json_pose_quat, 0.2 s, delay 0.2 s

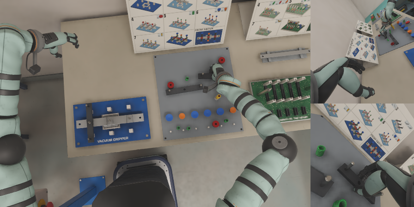R 572 -425 12, 0 1 -100, 99 -15 0, 19, tips 12 22 104, 20 53 105, 5 53 105. L 661 122 296, 0 0 -100, -49 87 0, 50, tips 13 -8 105, 20 -71 106, 5 -71 106. Base. Camera 308 -125 1042, 17 -2 -99, -15 -99 0
{"right": {"position": [0.572, -0.425, 0.012], "rotation": [0.001, -0.759, -0.651, -0.004], "gripper": 0.019, "thumb": [0.012, 0.022, 0.104], "index": [0.020, 0.053, 0.105], "middle": [0.005, 0.053, 0.105]}, "left": {"position": [0.661, 0.122, 0.296], "rotation": [0.002, -0.253, 0.968, 0.000], "gripper": 0.050, "thumb": [0.013, -0.008, 0.105], "index": [0.020, -0.071, 0.106], "middle": [0.005, -0.071, 0.106]}, "base": [0.000, 0.000, 0.000]}

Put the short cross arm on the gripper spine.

{"right": {"position": [0.570, -0.419, 0.059], "rotation": [0.001, -0.750, -0.662, -0.001], "gripper": 0.004, "thumb": [0.014, 0.042, 0.098], "index": [0.019, 0.043, 0.102], "middle": [0.005, 0.044, 0.101]}, "left": {"position": [0.662, 0.122, 0.296], "index": [0.020, -0.071, 0.105]}}
